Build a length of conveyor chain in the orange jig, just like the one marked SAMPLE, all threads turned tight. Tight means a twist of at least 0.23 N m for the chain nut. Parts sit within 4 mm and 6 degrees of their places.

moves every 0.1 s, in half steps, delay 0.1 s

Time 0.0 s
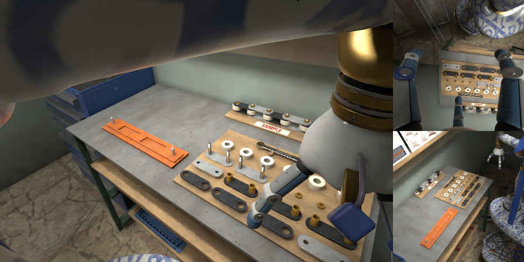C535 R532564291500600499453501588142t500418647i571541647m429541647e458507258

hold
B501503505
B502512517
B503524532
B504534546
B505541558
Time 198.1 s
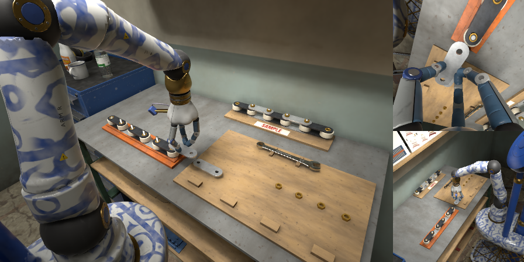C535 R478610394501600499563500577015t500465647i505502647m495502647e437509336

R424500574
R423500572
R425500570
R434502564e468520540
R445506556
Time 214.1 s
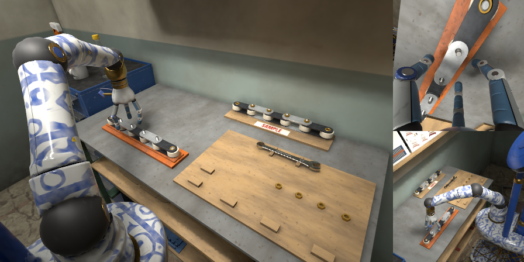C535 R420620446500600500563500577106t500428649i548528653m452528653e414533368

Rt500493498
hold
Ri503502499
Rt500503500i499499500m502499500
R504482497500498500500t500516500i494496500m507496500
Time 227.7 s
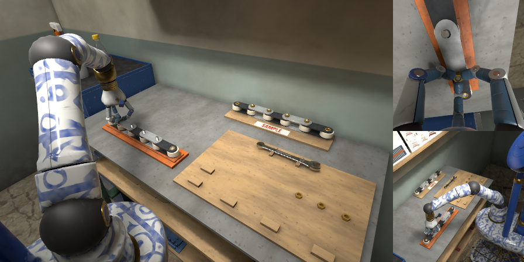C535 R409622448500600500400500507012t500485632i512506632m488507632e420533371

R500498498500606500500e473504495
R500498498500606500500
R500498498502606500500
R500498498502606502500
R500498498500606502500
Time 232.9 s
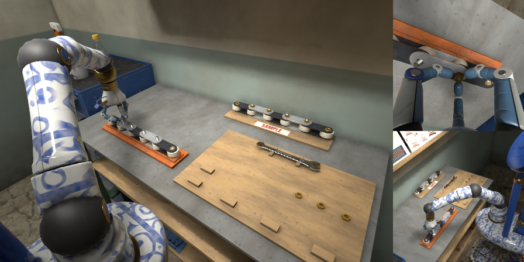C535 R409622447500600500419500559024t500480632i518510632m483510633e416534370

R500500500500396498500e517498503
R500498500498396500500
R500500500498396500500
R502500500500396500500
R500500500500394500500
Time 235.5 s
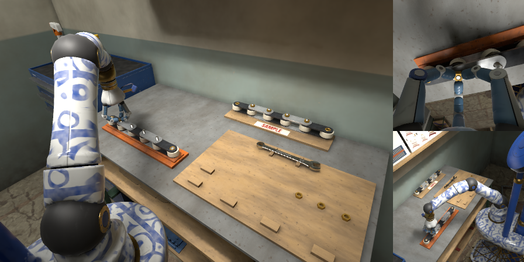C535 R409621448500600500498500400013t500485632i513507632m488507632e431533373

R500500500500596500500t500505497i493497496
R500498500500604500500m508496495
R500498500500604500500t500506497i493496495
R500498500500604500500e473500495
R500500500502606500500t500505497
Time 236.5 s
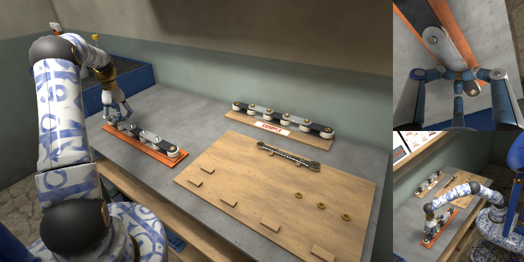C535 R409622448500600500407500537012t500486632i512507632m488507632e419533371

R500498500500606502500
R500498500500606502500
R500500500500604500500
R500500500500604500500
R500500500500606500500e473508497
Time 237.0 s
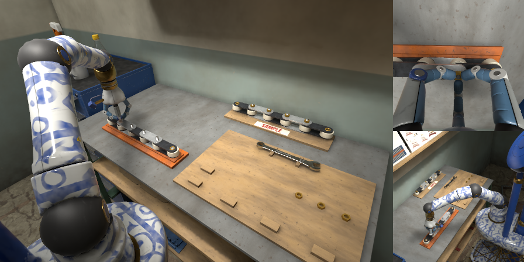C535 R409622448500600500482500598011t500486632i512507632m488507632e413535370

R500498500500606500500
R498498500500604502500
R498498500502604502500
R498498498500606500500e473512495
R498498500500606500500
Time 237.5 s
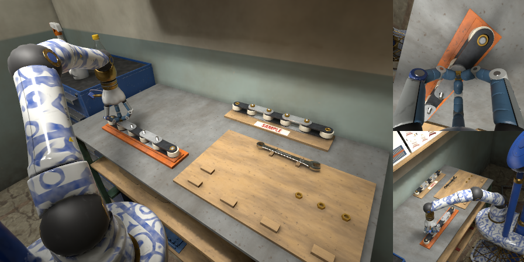C535 R409622448500600500574500567011t500486632i512507632m488507632e407537369

R498500500500606500500
R498500500500604500500
R498498500500604500500
R498498500502606500500e473514497
R498498500502606502500i493494495
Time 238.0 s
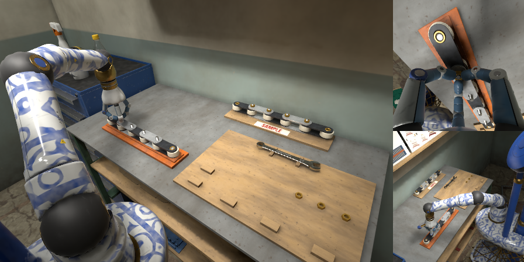C535 R409622448500600499596500473011t500486632i512507632m488507632e401541369

R498500500500604502500m509495494
R498500500500604500500i493494494
R498500500500606500500e470526501
R496498501500598502500m508495494
R496498501500560500500
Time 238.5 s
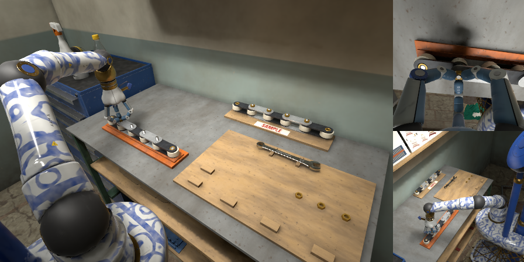C535 R409622448500600500529500404011t500487632i512508632m489507632e394546369

R498500500m507495495
R498500500500502500500i491494493
hold
Rt500503498i493495495m505496496
Rt500501500i498498499m502499499
R498500500500496500500t500499500i501500500m499500500
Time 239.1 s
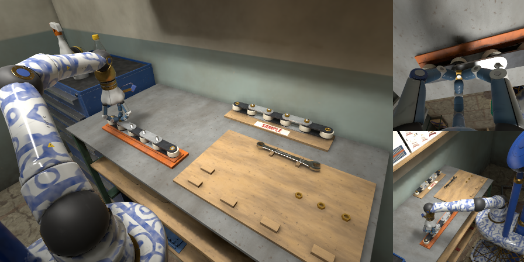C535 R409622448500600500511500401011t500487632i513508632m489507632e394546369

R498500500500492500500t500498500i501501500m499501500
R500500500498488500500t500497500i502501500m497501500
R502500500498472500500t500497500i502501500m497502500
R502500500500452498500t500496500i504502500m494503500
R502500500502428498500t500496500
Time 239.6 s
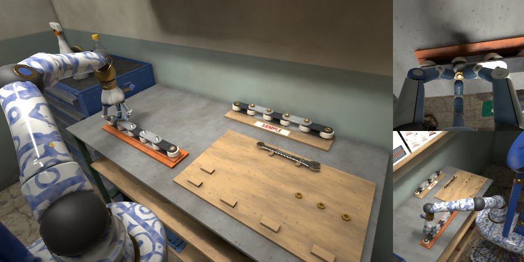C535 R409622448500600500533500406019t500483632i516509633m486509632e395545369

R500500500500406500500i502501500e512488500
R502500500500396500500t500498501
R502500500500396500500
R500498498500396498500
R500498500500396498500
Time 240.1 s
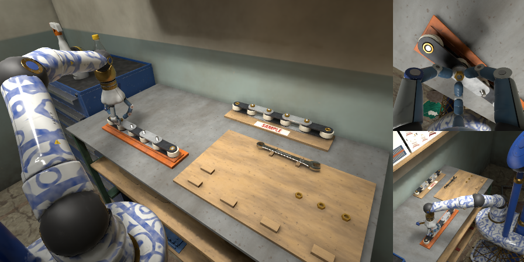C535 R409622448500600500596500473025t500479633i518510633m483510632e400541369

R500500500500394500500e518488501
R502500500500394500500
R500500500500396500500
R502500500500396500500
R502500500500396500500
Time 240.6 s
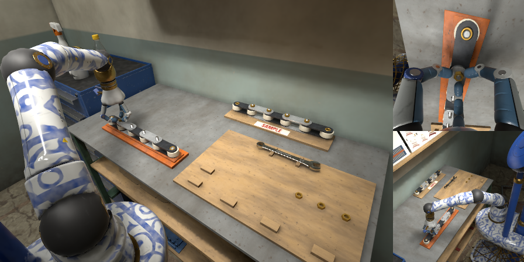C535 R409622448500600500574500567025t500479633i518510633m483510632e406537369

R500498500500396498500
R500498500500396498500e516496501
R500498500500396500500
R500500500498394500500
R502500500500394498500
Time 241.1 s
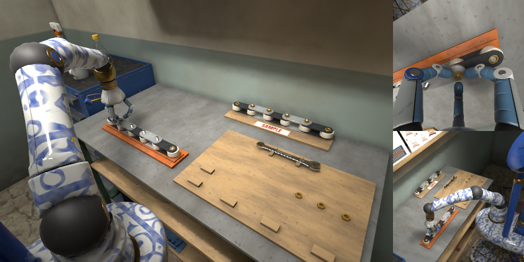C535 R409622448500600500483500599025t500479633i518510633m483510632e412535370

R502500500500396498500
R500500498500396500500
R500500500498396500500e517496503
R500500500500396498500
R500500500500396498500
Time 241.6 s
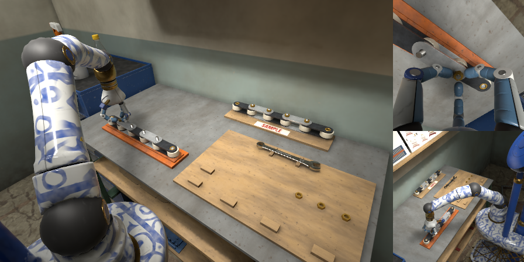C535 R409622448500600500408500538025t500479633i518510633m483510632e418533371

R502500500500396500500
R502500500500394500500
R500500498500394498500
R500500500500396498500
R500500500498396500500e517502503
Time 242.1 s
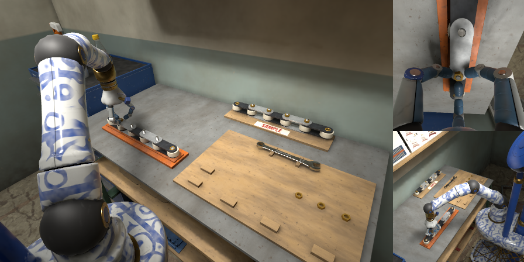C535 R409622448501600500418501442025t500479633i518510633m483510632e425533372

R500500500498396500500
R500500500500396500500
R500500500500396500500
R500500498500402500500
R500500498500440500500
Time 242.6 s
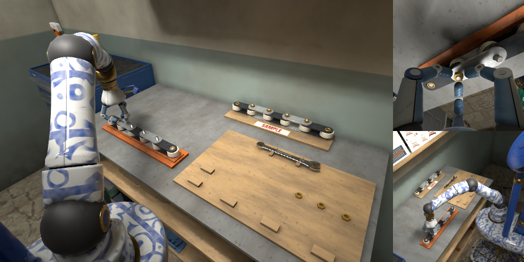C535 R409622448500600500503500400025t500479633i518510633m483510632e431533373

R502498500500480500500
hold
R500500500
hold
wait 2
R500500500500502500500t500506500i495498500m504497501
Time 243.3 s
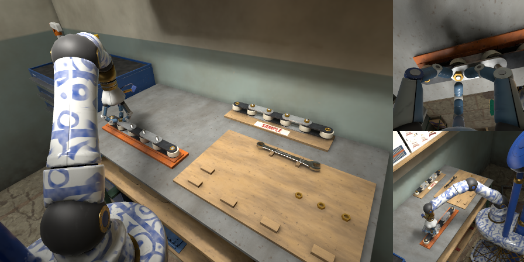C535 R409622448500600500512500401025t500479633i518510633m483510632e431534373

R498500498500504500500
Ri495497500m504497500
R500500500t500504500i495497500m505497500
R500500500500502500500t500499500i499499500m505497500
R500500500500506500500m505497499
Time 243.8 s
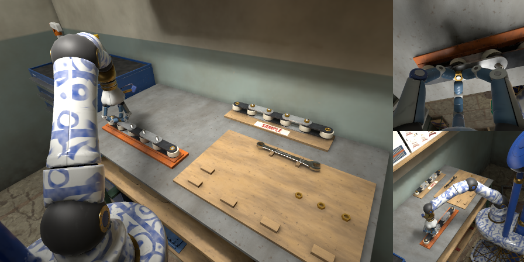C535 R409622448500600500510500400014t500485633i513508634m488507634e431534373

R500500500500524500500t500503498i496497497m503498497
R500500500500546500500t500506497i492496495m505497495
R500500500500572500500t500507496i491495494m507496494
R500500500500594500500t500505497i492496495m506496495
R500500500502604500500t500505497i492496495m507496495
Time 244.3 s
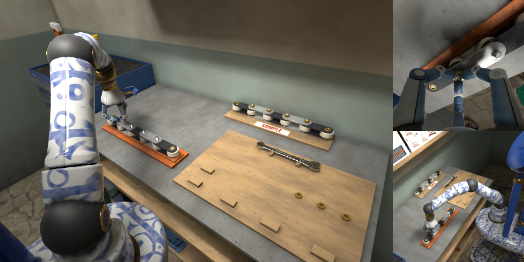C535 R409622448500600500457500410012t500485633i512507633m489506632e428533373

R500500500502606500500t500506496i491495494m508496494
R500500500500606502500
R500498500500604502500m509496494
R500498498500604500500e473502495
R500498498500606500500
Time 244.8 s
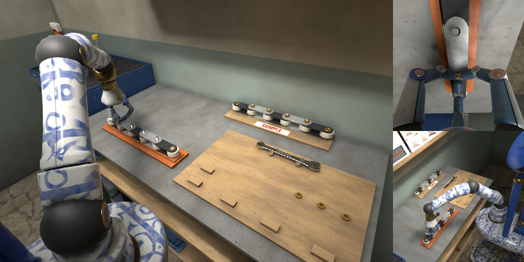C535 R409622448500600500401500488012t500485632i512507632m488506632e422533371

R500498498500606500500
R500498498500606502500
R500498498500606502500
R500500498500604500500e471504497
R498500498500604500500
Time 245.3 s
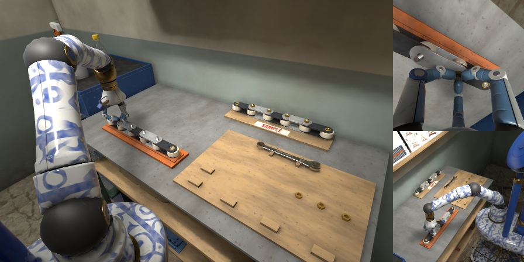C535 R409622448500600500438500578011t500486632i511507632m488506633e416534370

R498500498500606500500
R498500498500606502500
R498500498500604502500
R498498498500604500500
R498500498500606500500e471510495
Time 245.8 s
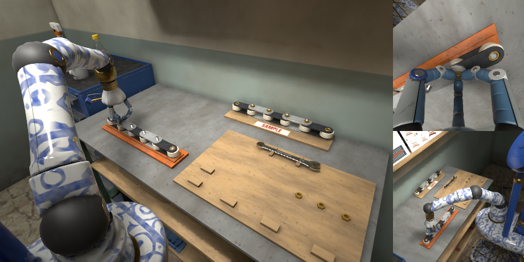C535 R409622448500600500533500594011t500486632i511507632m488506633e410536370

R496500499500606500500
R496500499500606500500
R496500499500604500500
R496500499500604502500
R496500499500604502500e473514497
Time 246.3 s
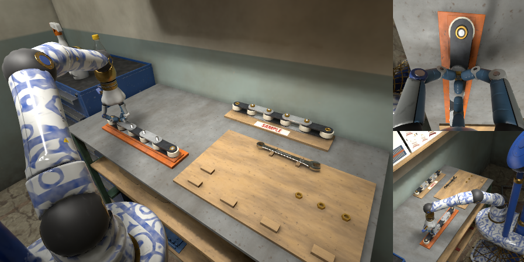C535 R409622448500600500598500522011t500487632i511508633m488507633e404538369

R496500499500606500500
R496500499500606500500m510494492
R496500499500604500500
R496500499500604500500i491494493
R496500499500606500500
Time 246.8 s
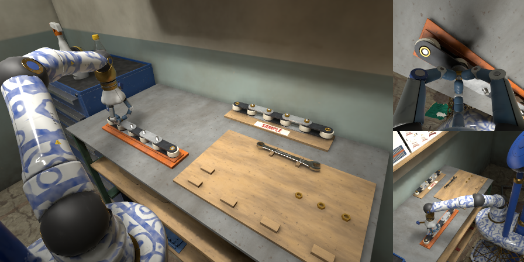C535 R409622448500600500570500429011t500487632i512508633m489507633e398542369

R496500501500604502500e476522500
R496500501500598502500m509495493
R496500499500560500500
R496500501500520500500
hold
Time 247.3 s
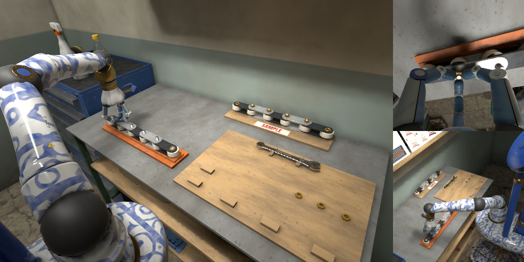C535 R409622448500600500510500400011t500487632i513508633m490507632e394546369

hold
Rt500503498i492496494m506496495
R498500498500496500500t500501499i497499498m502499498
R498500498500492500500t500499500i501500500m499500500
R498500500498488500500t500498500i501501500m498501500
R498502500498472500500t500498500i501501500
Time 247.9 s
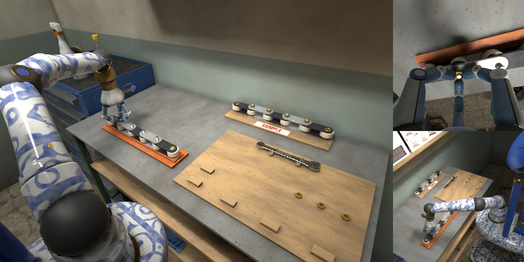C535 R409622448500600500514500401013t500486632i514509634m489507632e394546369

R500502500500452498500t500497500i502501500m497502501
R500500500500426498500t500495500i504502499m494503500
R500500500500406500500i504501499m495503500
R502500500500396500500t500497501i504501499m496502500
R502500500500394500500i501500500e518486499
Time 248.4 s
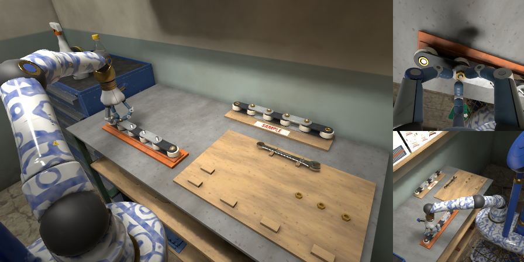C535 R409622448500600500570500429024t500480632i518511633m484510632e397543369

R502500500500396500500
R502500500500396498500i499499500
R502498500500396498500
R500500500500396500500
R500500500500394500500e518490501
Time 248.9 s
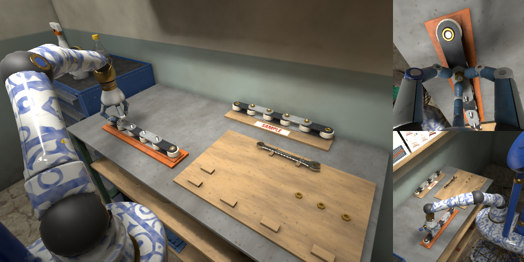C535 R409622448500600500595500531025t500480633i518510632m483511632e405538369

R500500498500394500500
R500498500500396500500
R502498500500396500500
R502500500500396498500
R500500500500396498500
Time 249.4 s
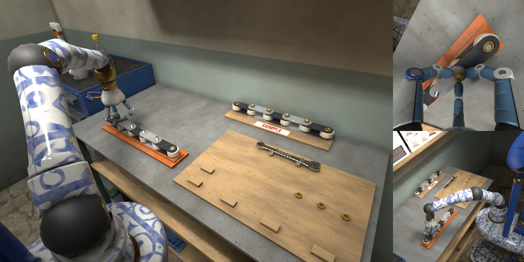C535 R409622448500600500534500594025t500480633i518510632m483511632e409536369

R500500500498396500500e517496503
R502500500498396500500
R500500500500394500500
R502500500500394498500
R500500500500396498500
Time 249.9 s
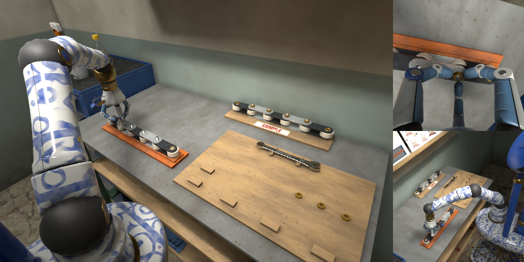C535 R409622448500600500431500572025t500480633i518510632m483511632e417534370

R500500500500396500500
R500500500500396500500
R500500498500396500500e517498503
R500498500500396498500
R502498500500394498500
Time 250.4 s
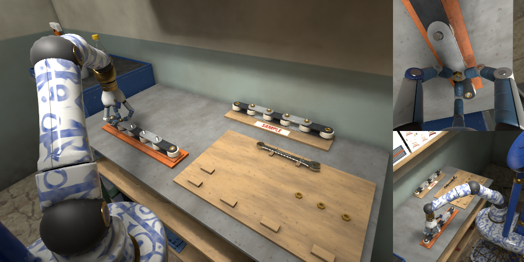C535 R409622448500600500402500481025t500480633i518510632m483511632e422533371

R502500500498394500500
R500500498498396500500
R500500500500396500500
R500500500500396500500
R500500500500396500500e515502504
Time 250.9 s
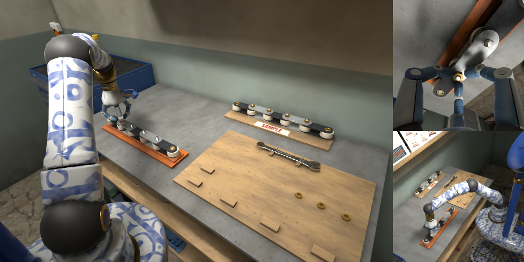C535 R409622448500600500464500407025t500480633i518510632m483511632e429534373

R500500500500402500500
R500500498500440500500
R500500500500480500500
R500500500
hold
